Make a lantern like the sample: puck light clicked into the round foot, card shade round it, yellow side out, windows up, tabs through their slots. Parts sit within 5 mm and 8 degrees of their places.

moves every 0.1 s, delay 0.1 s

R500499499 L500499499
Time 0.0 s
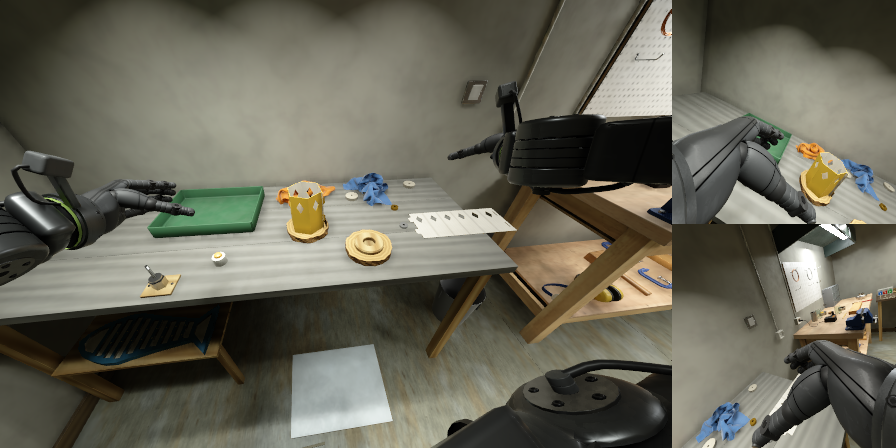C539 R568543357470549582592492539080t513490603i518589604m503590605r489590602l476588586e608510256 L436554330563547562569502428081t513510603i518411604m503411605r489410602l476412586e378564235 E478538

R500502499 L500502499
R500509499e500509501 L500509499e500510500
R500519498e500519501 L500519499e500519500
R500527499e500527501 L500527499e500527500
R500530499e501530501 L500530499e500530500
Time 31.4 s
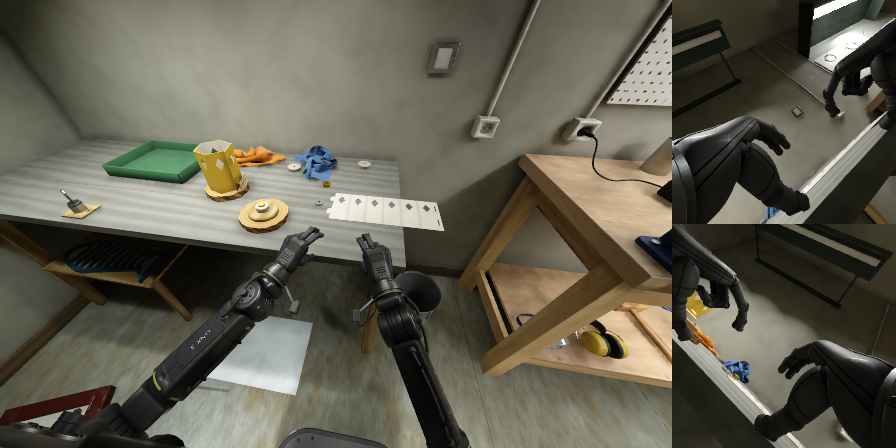C542 R520614346486543589485410541054t517501603i520567605m505568605r492534556l482533550e557635232 L488613350547541578472591469053t511498604i520433606m505432605r492466556l482467550e413624255 E509542

R516505477512507500500t496508501e471495467 L488511482511492497500
R509502489t498505501e493497486
Re504500497
L499501499
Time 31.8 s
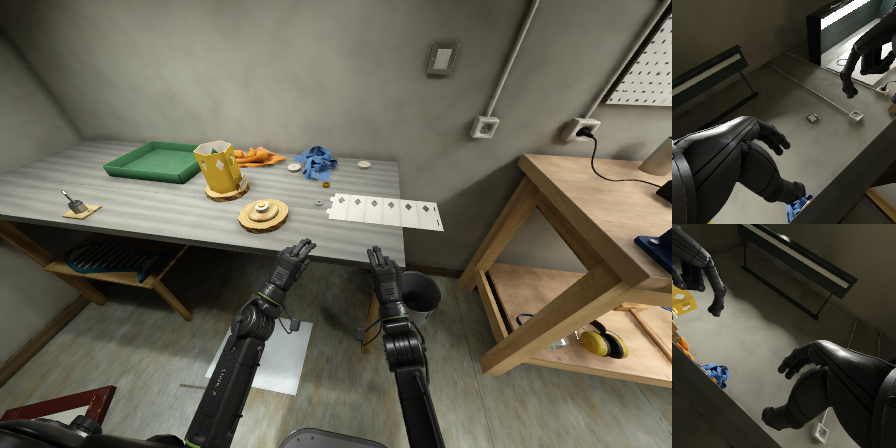C542 R525616339492530595488405529045t513510604i520567605m505568605r492534556l482533550e545634219 L484616345542529586477595479044t512490605i520433606m505432605r492466556l482467550e442634233 E509542

Rt500501500e511502502
hold
Re514501503
Re515501503
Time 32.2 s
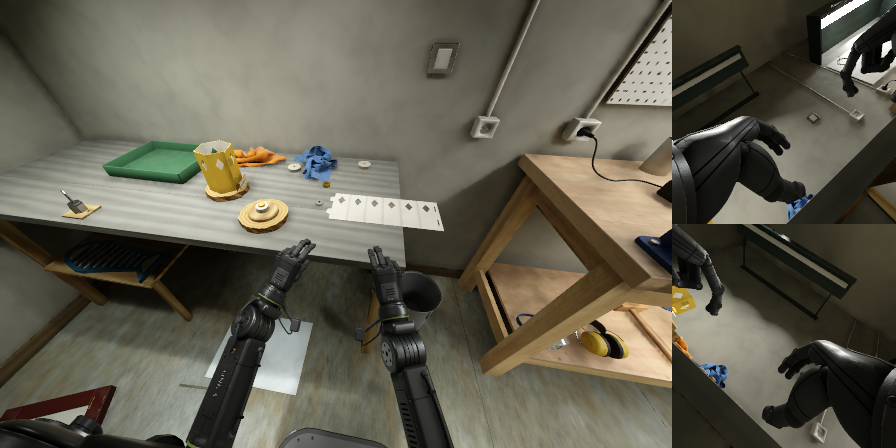C542 R525615339493530595488405529044t513511604i520567605m505568605r492534556l482533550e547635219 L484616345542529586477595479044t512489605i520433606m505432605r492466556l482467550e444634232 E509542

Re517501504
Re518501504
Re521501505 Lt500501500m500501500
R507502492505503500500 L499501494504497498500t500499500i500502500
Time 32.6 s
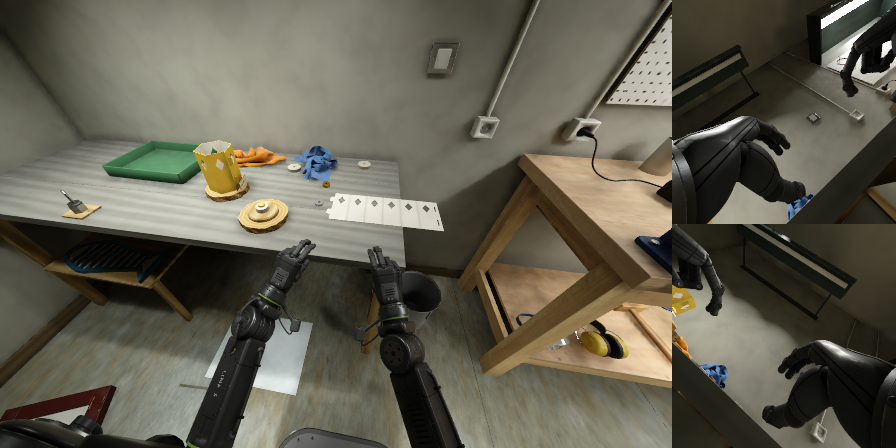C542 R525615339493530595488405529044t513511604i520567605m505568605r492534556l482533550e552635220 L484616345542529586477595479044t512489605i520433606m505432605r492466556l482467550e444634232 E509542

R516504482511508500500 L496504487510493495500t501490499i499506499m500506499r500500499l500500499e546497480
R518505479512509501500 L496504485511491495500t500499500i500500499m500501500r500501500l500501500e536497479
L497502489i500498500m500499500r500501500e504498488
Lt500504500r500500501e474500499
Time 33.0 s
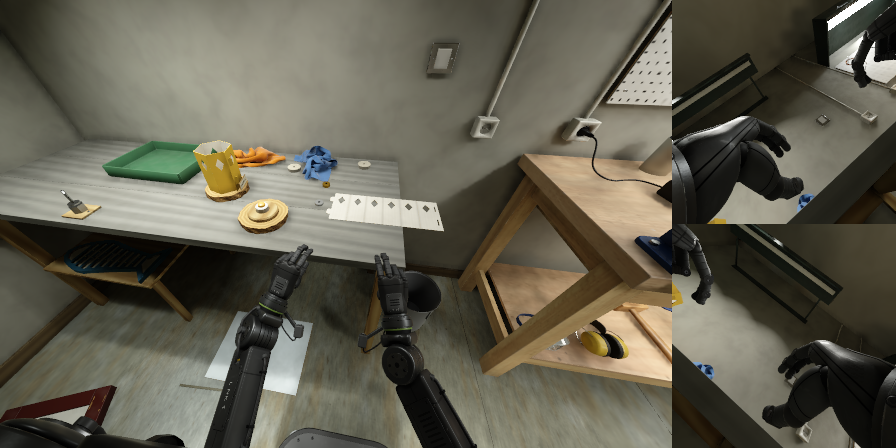C542 R530616334499521598490403521044t513511604i520567605m505568605r492534556l482533550e563634220 L483617342537519591483597486037t513485605i520435605m505435605r492467555l482467550e453634227 E509542

R500500498 L498501499501499499500r500499500e461500505
Ll500499500e459499508
Le462497509
Le464496510
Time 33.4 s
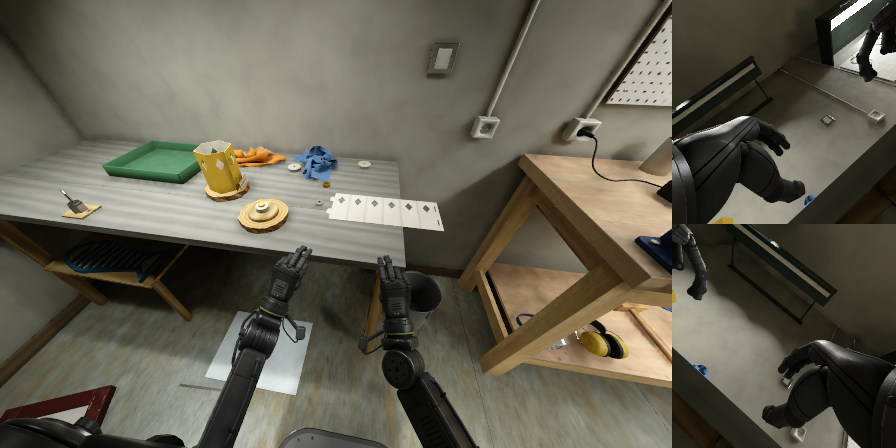C542 R531616334501519598491402519044t513511604i520567605m505568605r492534556l482533550e566634219 L483617341536517592484598488042t513488605i520433605m505433605r492466556l482467550e444634228 E509542

Le466495511
Le467495513
Lt500499500i500501500e467494514
R506502494504504500500t500506500i500498500m500497500r500500499 L499501495503497498500t500495500i500502500m500502500e481496507
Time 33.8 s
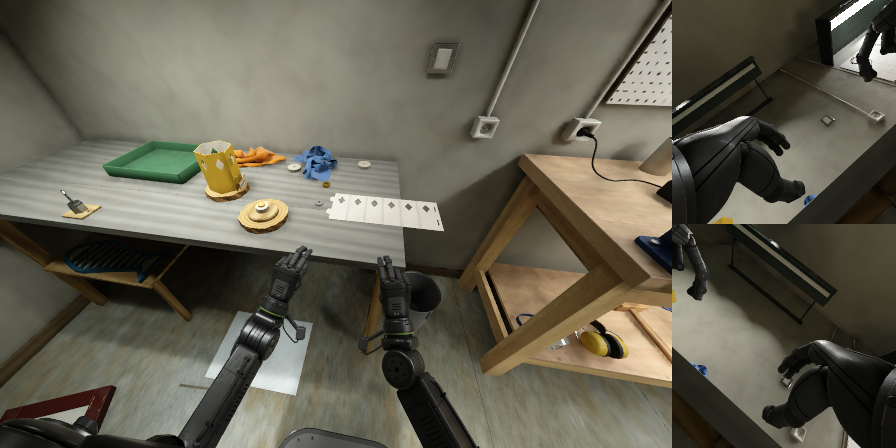C542 R530616334500519598491402519044t513511604i520567605m505568605r492534556l482533550e566634219 L483617341536517592484598488042t513488605i520433605m505433605r492466555l482467550e433632231 E509542

R514505486509509500500t501522496i499490499m500490498r500500498l500501498 L497504490508492496500t501483497i499508499m500508498r500500498l501500498e501499496
R521508479514514501500t500504500i500496500m500495500r500500499l501500500 L495508486512486494500t500499500i500501500m500501500r500501500l501500500e521503487
R525509477516517501500t501515497i500491499m500491498r500500499l500500499 L495510485514482493500t501484496i500509498m500508498r500500499l500500499
R524510480516519501500t499494502i501500501m500500501r500500501l500500501 L496510487514480493500t499504501i501501500m500501501r500500501l500500501e536506489
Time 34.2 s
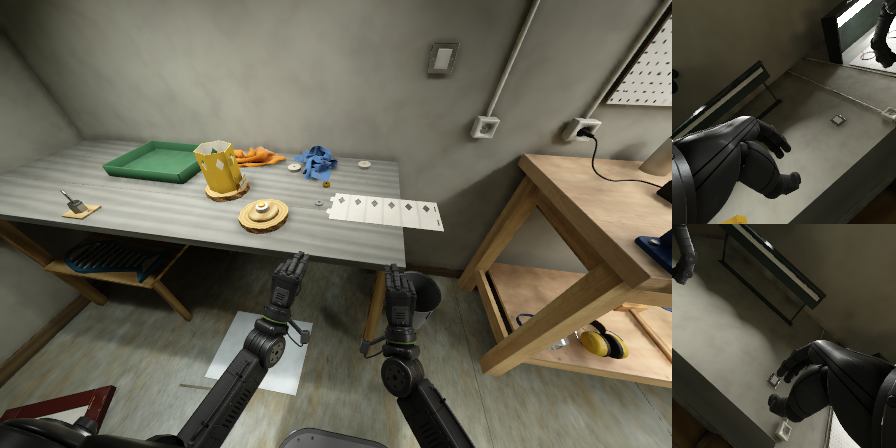C542 R535618330510509599493401510026t513523603i519561605m505561604r492534555l482533550e567634218 L481618339528508596489599495030t513480604i519437605m505437604r492466555l482467549e430632231 E509542

R522511484516521501500t500507499i500496500m500496500r500501500l500500499 L497511490513479493500t500493499i500504500m500504500r500499500l500501500e532506497
R519513489514522501500t501516495i499491498m500492498r500500498l500500498 L498511493512478494500t501484495i499509499m500508498r500500498l500500498e527505505
R516513493513523501500t500496501i500499500m500500501r500500501l500500501 L499512496510478494500t500499500i500501500m500501500r500500501l501500500e524505512
R513513498510519501500t499490502r500500501l500500501 L500513500508480495500t499509502i500498501m500498501l500500501e520504517
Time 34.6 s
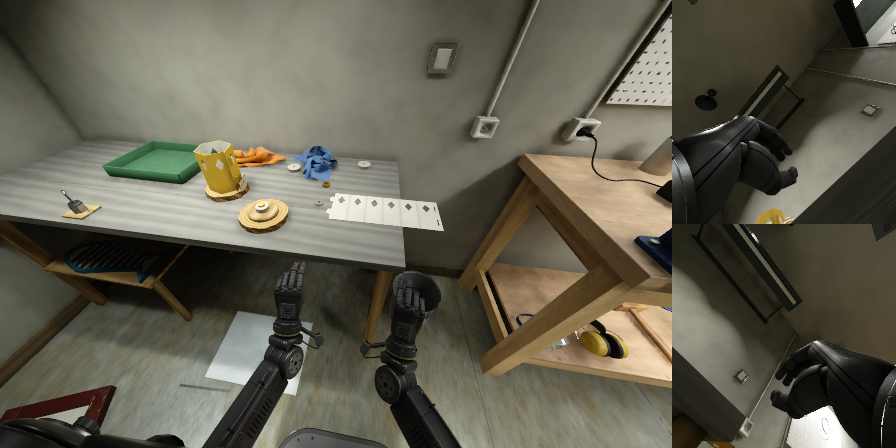C542 R543621325532493594494400495007t514533601i519554604m505554603r492534554l482533548e564634218 L479621336505492600496600508009t513467601i519446604m505445603r492466554l482467549e441633229 E509542

R509513503507513500500 L501515504505484497500m500496502e513504521
R506511504503507500500 L501512506503489498500e508503519
Ri500501500 L501507504
hold
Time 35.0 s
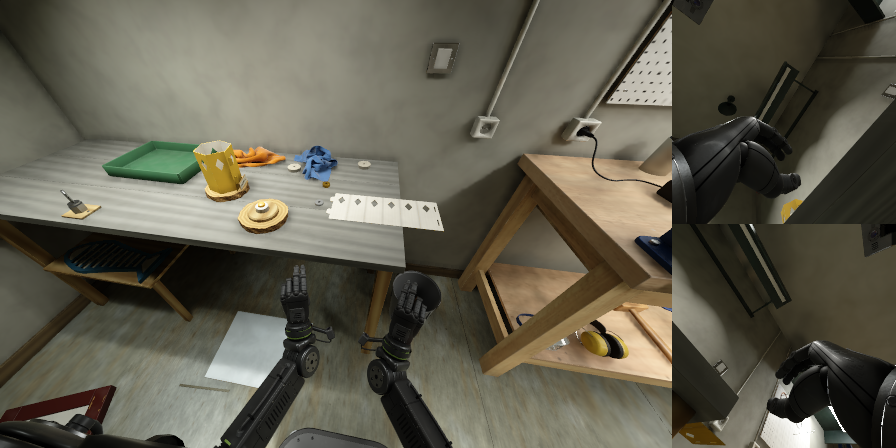C542 R546625325545486588493401488025t512520604i520558605m505559606r492534555l482533550e558635222 L479625337487486598498599514026t512479604i520441606m505441605r492466556l482467550e446635235 E509542

R501500499
hold
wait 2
R503499501
R521499507499494501500
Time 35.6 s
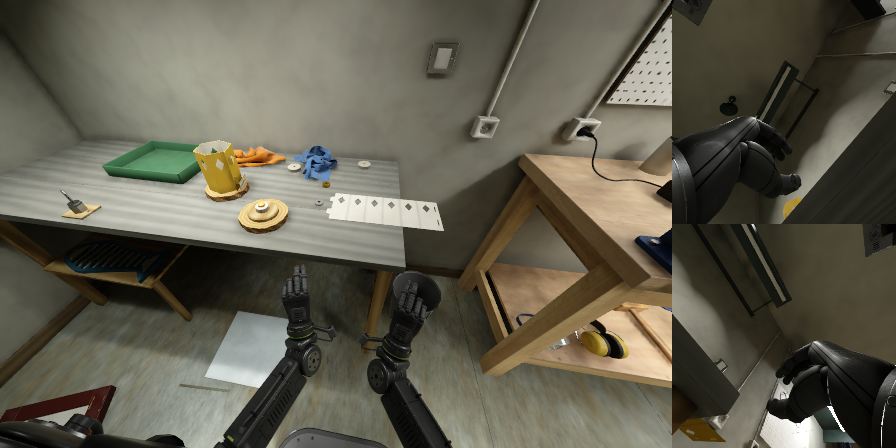C542 R547626325546487588493401488026t512520604i520559605m505559606r492534555l482533550e558635223 L479626337486486598498599514026t512480604i520441606m505441605r492466556l482467550e446635236 E509542

R541499515497488501500
R555499526496483502500
R557499536495481502500e557488519
R551498546495482502500e551486532
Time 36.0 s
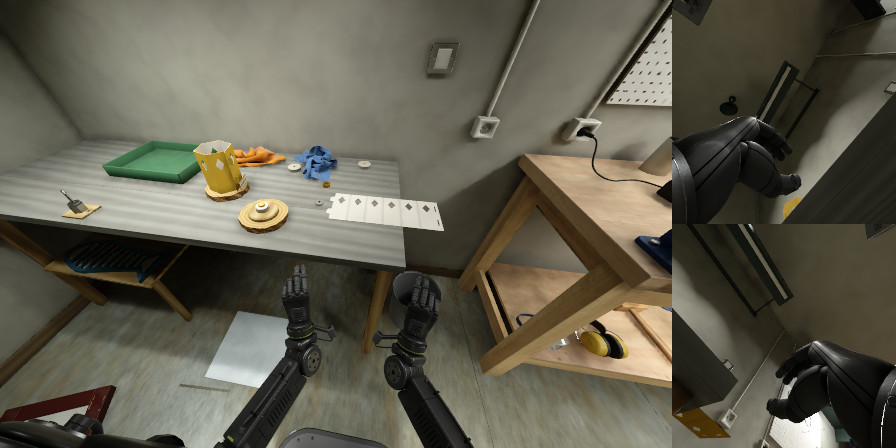C542 R557626330537489592495401490026t512520604i520559605m505559606r492534555l482533550e567634224 L479626337486486598498599514026t512480604i520441606m505441605r492466556l482467550e446635236 E509542

R544498553495483502500
R535498559
R528499562498494501500
R520499565
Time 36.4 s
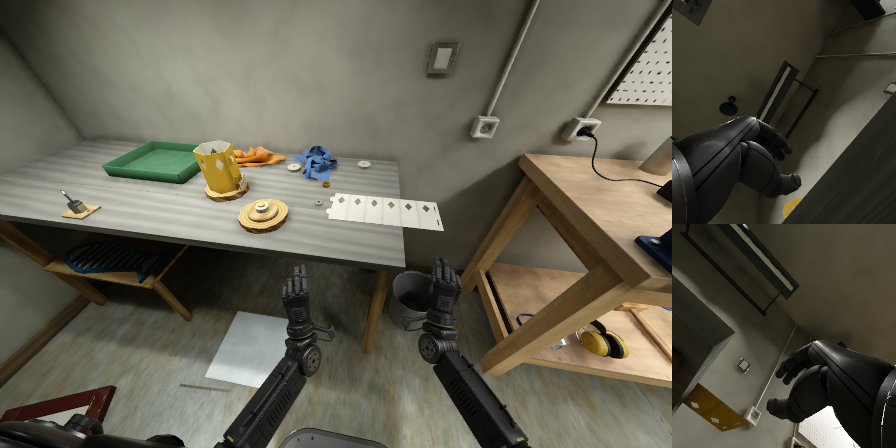C542 R571626346519494598499400494026t512520604i520559605m505559606r492534555l482533550e581630236 L479626337486486598498599514026t512480604i520441606m505441605r492466556l482467550e446635236 E509542

R515499565
R509499554
R505499538
R501499521
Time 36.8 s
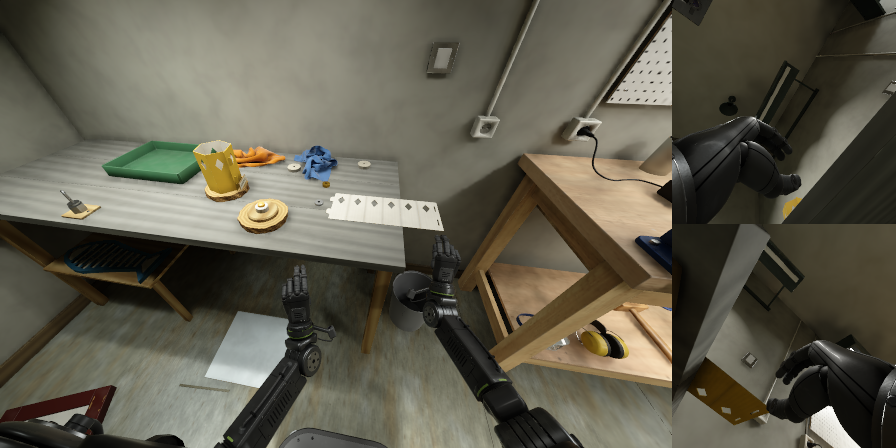C542 R577626366517494598499400494026t512520604i520559605m505559606r492534555l482533550e579624256 L479626337486486598498599514026t512480604i520441606m505441605r492466556l482467550e446635236 E509542

hold
hold
hold
hold
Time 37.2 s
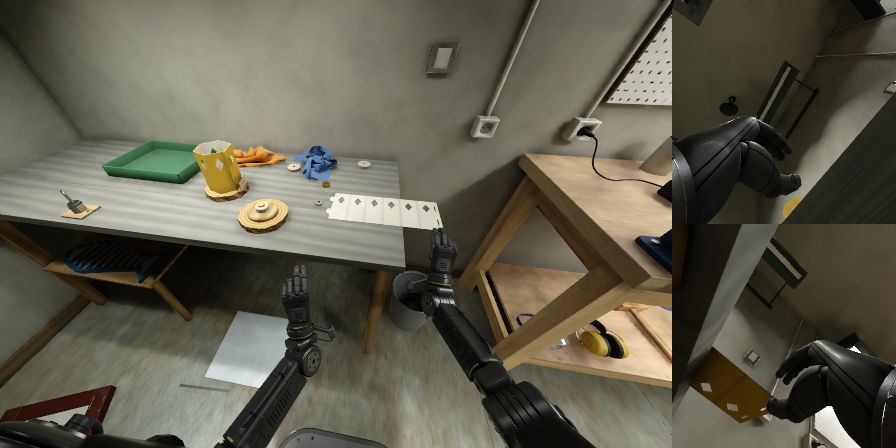C542 R578625372517495598499400495026t512520604i520559605m505559606r492534555l482533550e577622262 L479626337486486598498599514026t512480604i520441606m505441605r492466556l482467550e446635236 E509542

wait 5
R500500505t500503500m500498499
R501500511t501509498i500496499m500495498r500500499l501500499
R502500517t500501500i500499500m500499500r500500501l501500500
R502499519r500500501
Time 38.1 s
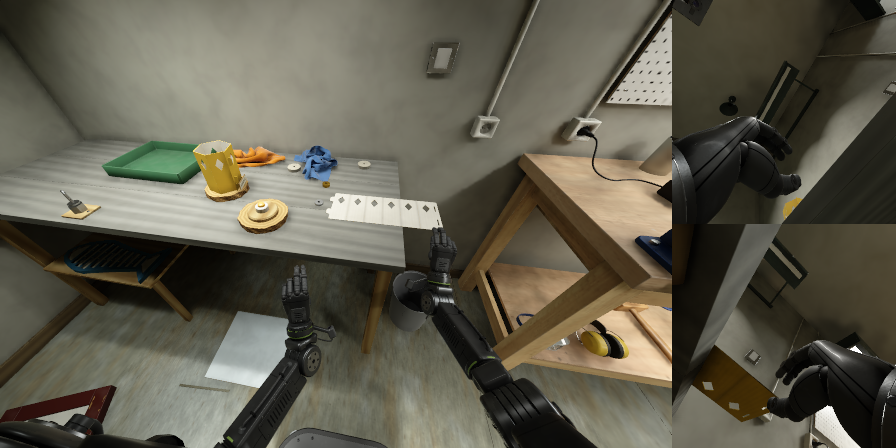C542 R578626373517495598499400495021t513523604i520558605m505557605r492534555l482533550e576621264 L479626337486486598498599514026t512480604i520441606m505441605r492466556l482467550e446635236 E509542

R502499519l500500501
R502499517t500501500i500499500m500498500
R501499513t500504500i500496500m500495500
Rt500505500m500495500
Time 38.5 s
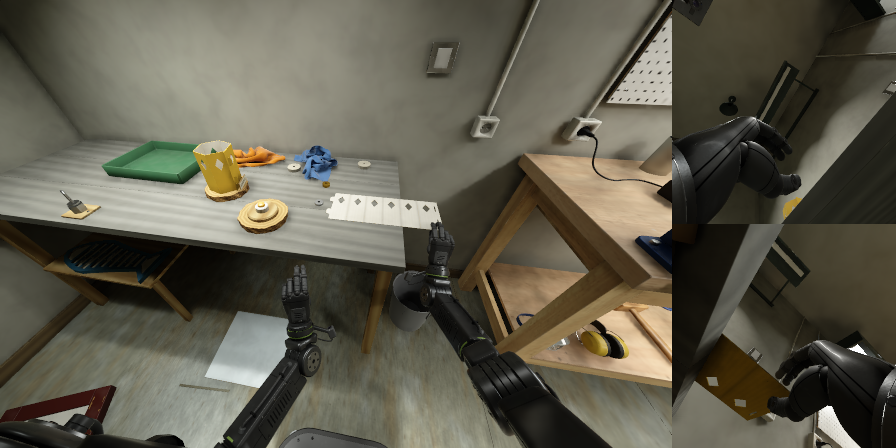C542 R579626380517495598499400495022t512522604i520557605m505557605r492534556l482533550e572616273 L479626337486486598498599514026t512480604i520441606m505441605r492466556l482467550e446635236 E509542

R501499503i500496500m500495500
Rt500504500i500496500m500495500
Rt500504500i500496500m500495500
R499499498t500504500i500496500m500495500
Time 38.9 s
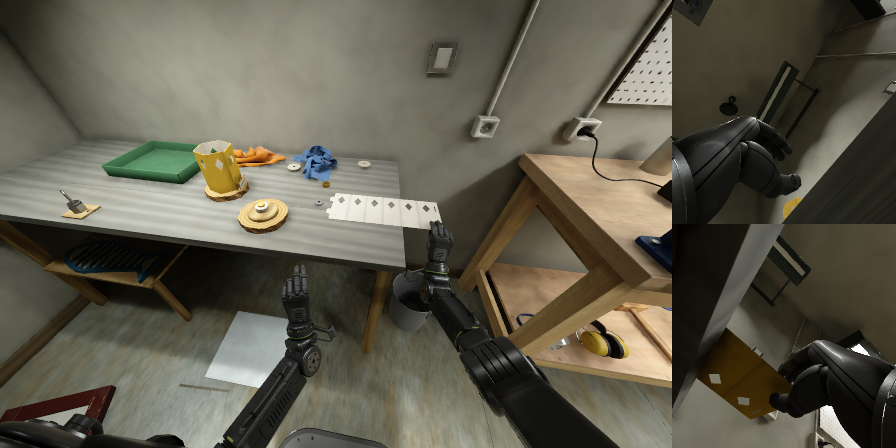C542 R579626382517495598499400495011t512527604i520552605m505550605r492534556l482533550e570613277 L479626337486486598498599514026t512480604i520441606m505441605r492466556l482467550e446635236 E509542

R499499495t500504500i500496500m500495500
R498499490t500504500i500496500m500495500
R497499484t500504500i500495500m500496500
R496499477i500495500
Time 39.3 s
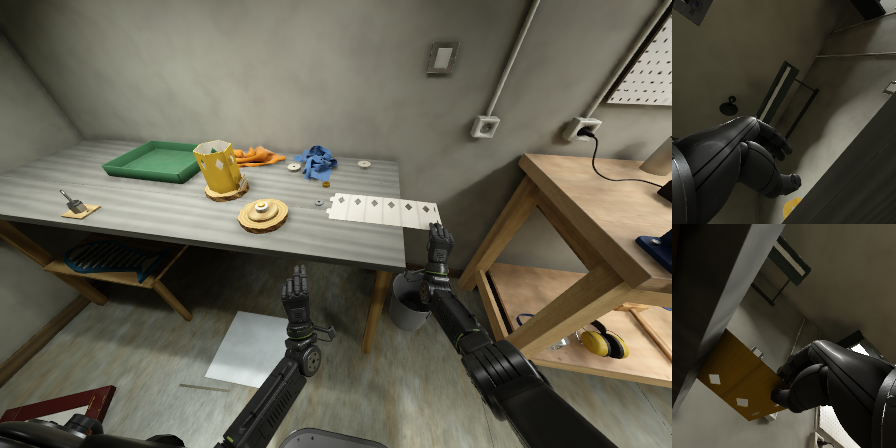C542 R579626381517495598499400495001t513532604i520547605m505545606r492534556l482533550e571615275 L479626337486486598498599514026t512480604i520441606m505441605r492466556l482467550e446635236 E509542

R495499471t500501499i500498500m500498499r500500499
R495498468t502521490i498492495m499489493r500500498l500500499e518519461
R496498475t506539474i495483489m498480486r500500497l500500498e513512472
R497499485t509546461i494477485m497475481l501500498
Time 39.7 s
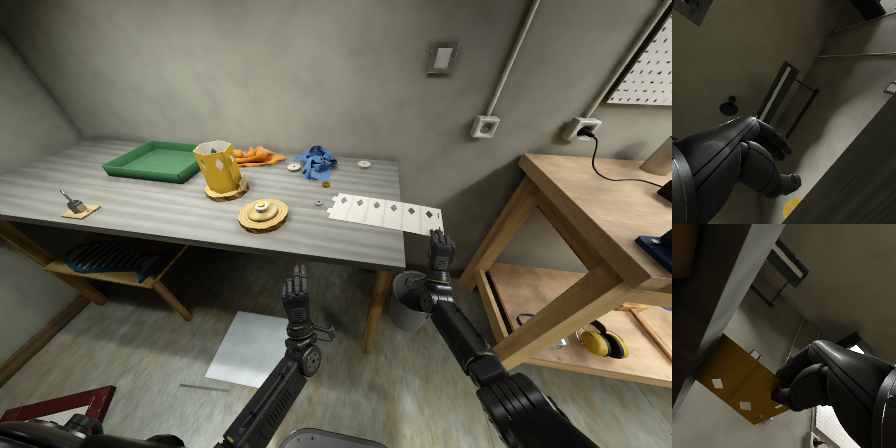C542 R578626373518495598499400495000t513533604i520544605m505543605r492534555l482533550e576622263 L479626337486486598498599514026t512480604i520441606m505441605r492466556l482467550e446635236 E509542

Rt509544462r500500498l501500498
Rt509543463m497475481r500500498l501500498 L499500500
Ri494476485r500500498
Rr500500498l500500498
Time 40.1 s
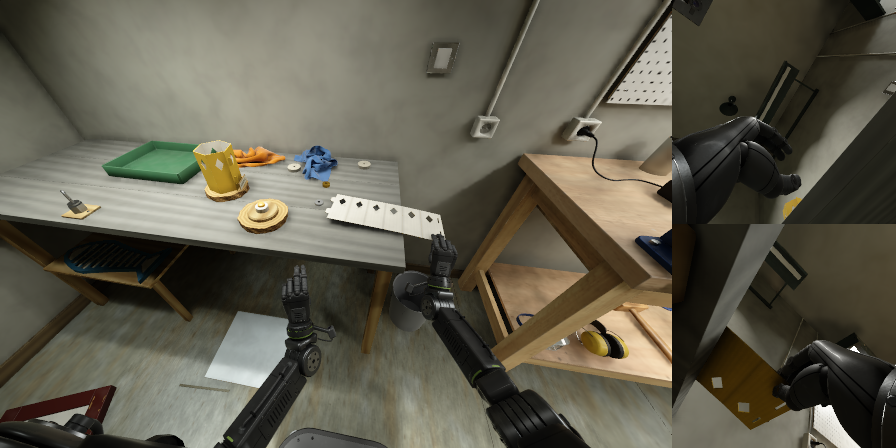C542 R577626369517495598499400495000t514536603i519544605m505542605r492534552l483533547e578623260 L479626337486486598498599514026t512480604i520441606m505441605r492466556l482467550e446635236 E509542

R499498496501499499500
R498497490503497498500m497476481r500500498l500500498
R495496479505496497500
R492495464507494496500t507542464r500500498l500501498
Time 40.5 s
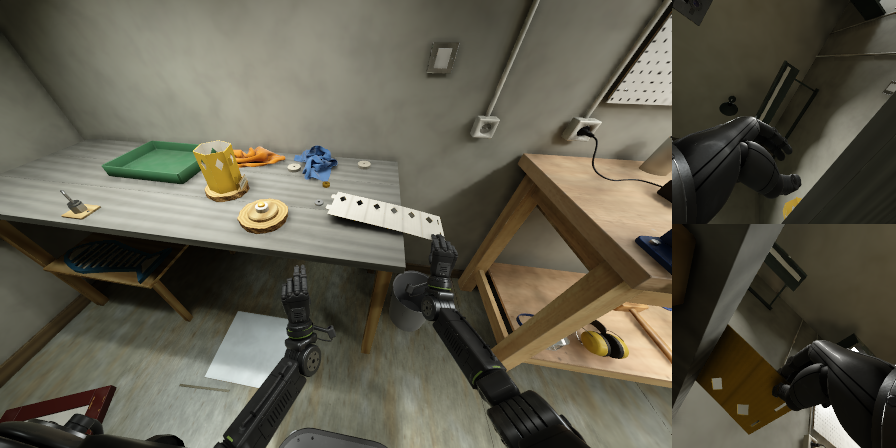C542 R577626368516494598499400494000t514536603i520544605m505542605r492534550l482533545e579623259 L479626337486486598498599514026t512480604i520441606m505441605r492466556l482467550e446635236 E509542

R486496453507495497500
R482497447
R477498447503498499500r500501499l500501499
R473498448
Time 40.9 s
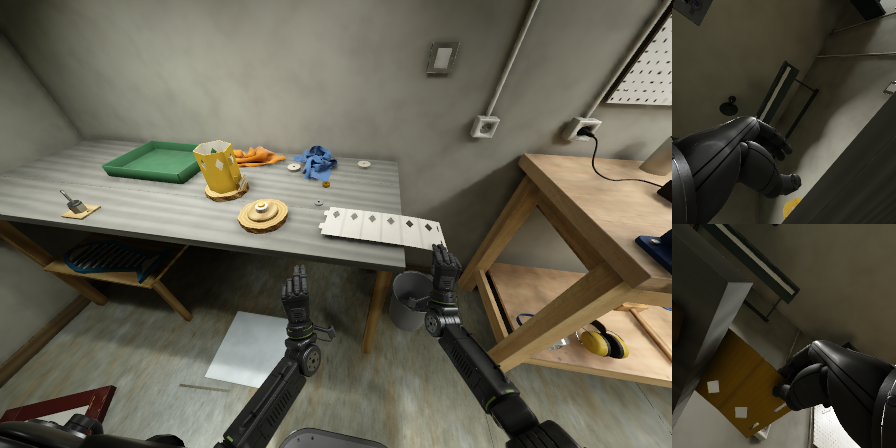C542 R573625356511487599496401488000t514536603i520544605m505542605r492534548l482534544e583626248 L479626337486486598498599514026t512480604i520441606m505441605r492466556l482467550e446635236 E509542

R469499451e501507457
R464500454500500498500
R467501463499500498500r499501499
R476501476
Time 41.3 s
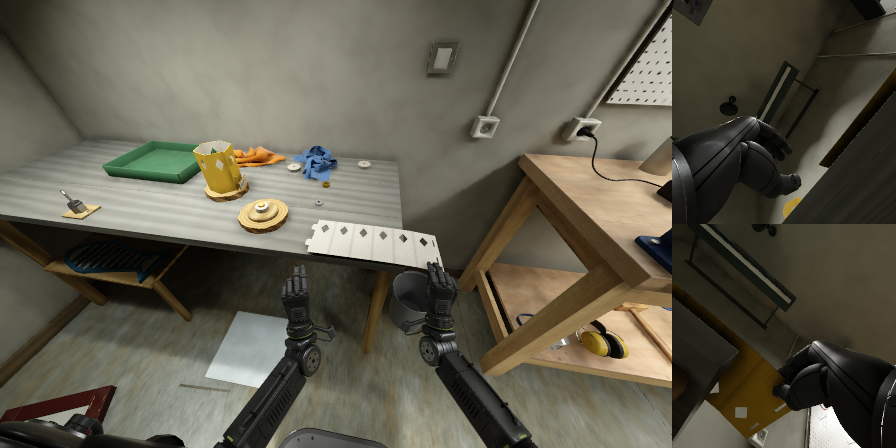C542 R564625340510487599495401487000t514536603i520544605m505542605r492535548l482535543e583629233 L479626337486486598498599514026t512480604i520441606m505441605r492466556l482467550e446635236 E509542

R485501487
R490501493500500499500
R492501495
hold
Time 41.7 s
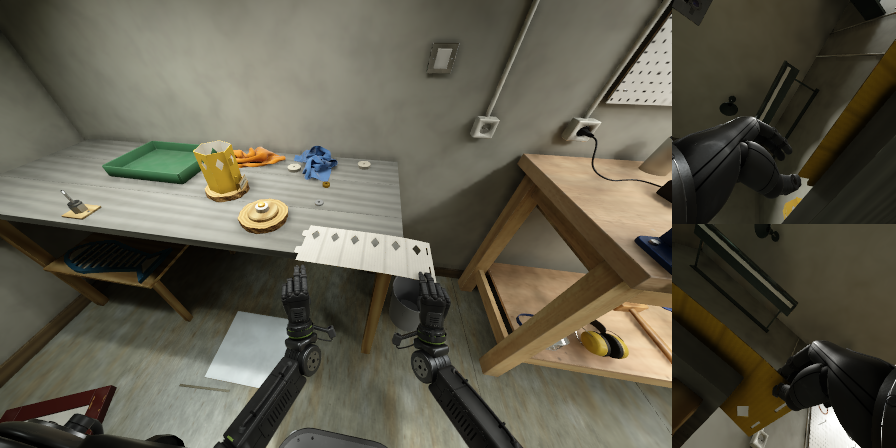C542 R557625334510488599493401488000t514536603i520544605m505542605r491535547l482535543e582630228 L479626337486486598498599514026t512480604i520441606m505441605r492466556l482467550e446635236 E509542

hold
Rt506542465r500501500
hold
hold
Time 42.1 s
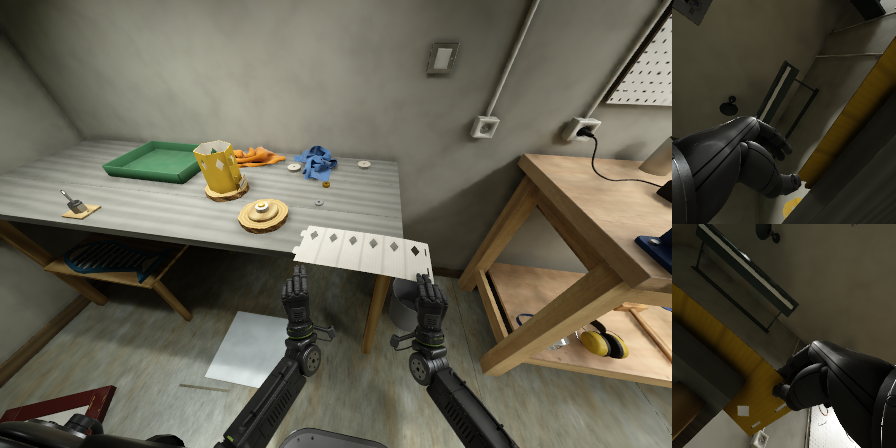C542 R556625333510487599493401488000t514536603i520544605m505542605r491535547l482535543e581630228 L479626337486486598498599514026t512480604i520441606m505441605r492466556l482467550e446635236 E509542

R500499499t504533479i496482490m498482488
R500498499t500511496i499494498m499494497
Rt500499500i500501500m500501500
Rt500499500i500501500
Rt500499499i500502499m501501499
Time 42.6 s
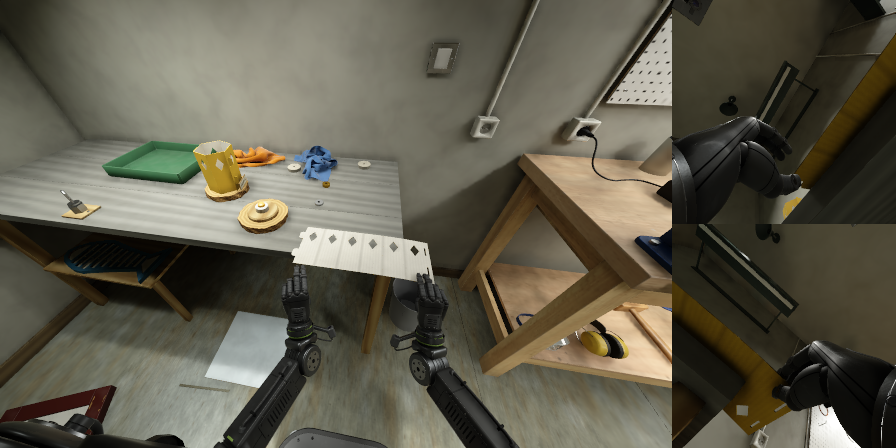C542 R556625333510488599493401488000t513534604i520545605m505543606r491536547l482535543e581630227 L479626337486486598498599514026t512480604i520441606m505441605r492466556l482467550e446635236 E509542

R499499499500501500500t500499499i500502499m500502499 L500499500t501499500i500501500
R495500500500507501500t500495500i500507500m500508500r500499501l500500501 L502500507500501500500m500501500
R491501502501515502500t500487501i500512501m500515500r500498503l500499503 L505500514
R487501503501521502500t500489501i500509501m500512500r500497504 L507500520500502500500
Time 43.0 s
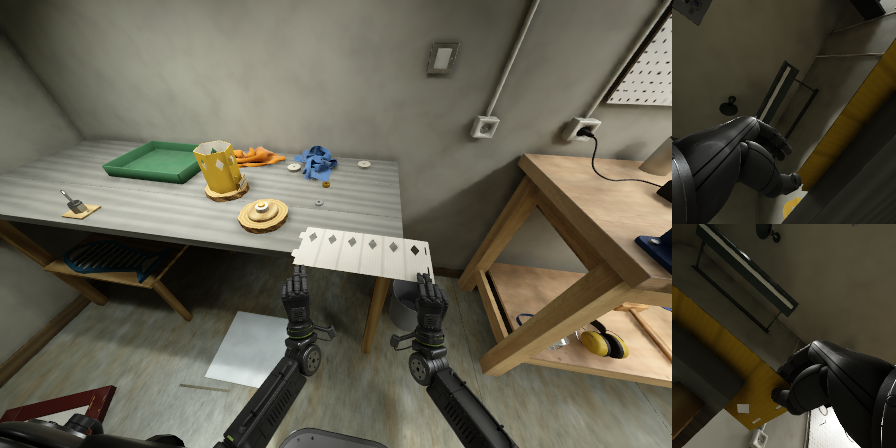C542 R556625333512488599493401488003t513532603i520548604m505547605r491536547l482535543e580631227 L479626338486486598498599514025t513479604i520442606m505441605r492466556l482467550e446635237 E509542

R486501504502523503500t500493501m500506500r500499505l501499504 L508499522
R486501504502524503500l500500503 L509499523500502500500
R487501504502523503500t500504500i500498500m500498500r500500504l501499504 L508499522t500497500i500504500m500503500
R491500503501517502500t500507500i500496500m500495500r500500503 L506499516t500495500i500506500m500505500
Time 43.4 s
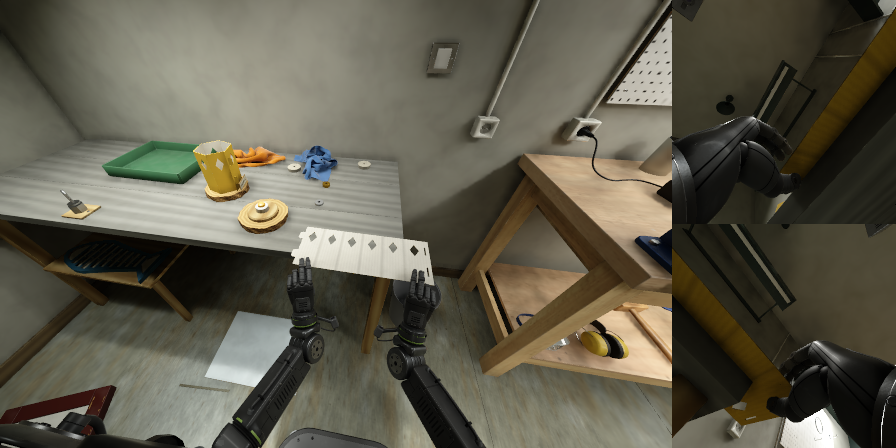C542 R553626334535486593493401488024t513521604i520557605m505558605r492534553l482533547e566634229 L482626345488486598498599514024t513479604i520442606m505442605r492466556l482467550e449635243 E509542

R495500502i500495500 L503499509500501500500i500506500m500505500
Rt500504500i500495500m500495500 L502499503t500496500i500506500m500505500
R500499500t500504500i500495500m500495500 Lt500496500i500506500m500505500
Rt499504500i500495500m500495500 Lt500496500i500506500m500505500
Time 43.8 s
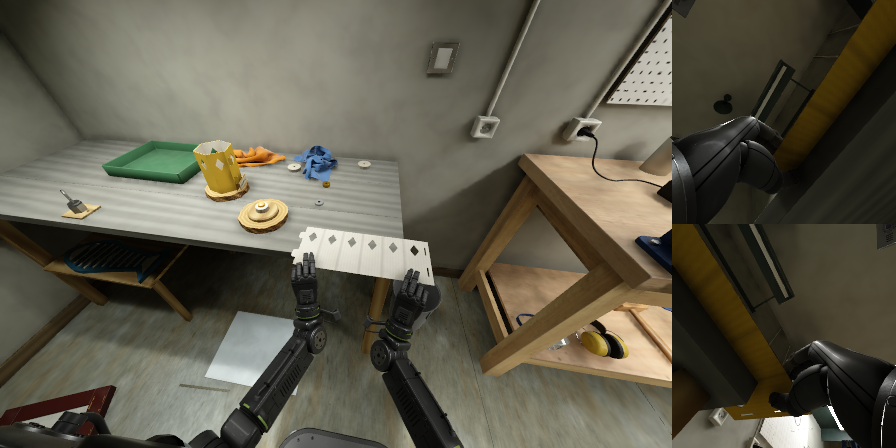C542 R551626335549486586493401488012t513527604i520552605m505553605r492534555l482533550e558635232 L483626349489486598498599514013t513474604i520449606m505448605r492466556l482467550e450635247 E509542

Rt499504500i500495500m500495500 Lt500496500i500507500m500505500
Rt500504500i500495500m500495500 Lt499495500i500506499m500505500
Rt500505500i500495500m500495500 Lt499495500m500505500
Rt500505500i500495500m500495500 Lt500495500m500505500
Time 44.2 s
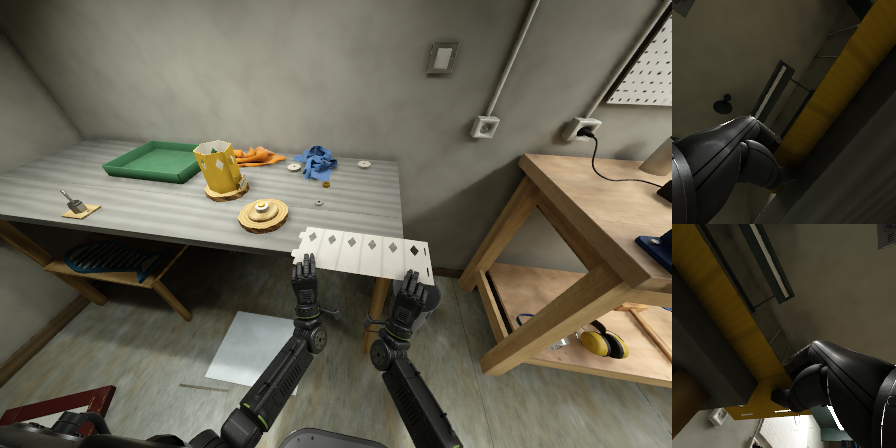C542 R551626335549486586493401488002t512532605i520546606m505547605r492534556l482533550e557635232 L484626349489486598498599514002t513469605i520456606m505454605r492466556l482467550e450635248 E509542

Rt501510497i499495498m500496498 Lt501490497i498506498m500504498r500500499
Rt504529483i496485492m499487491r500500498l500500498 Lt504471484i495517492m499513491r500500497l501499498
Rt508543465i494477485m498479483 Lt508457466i492525485m498521483
Rt509544460i493475483m498477482r500500497 Lt509456461i492527482m498523481l501500498
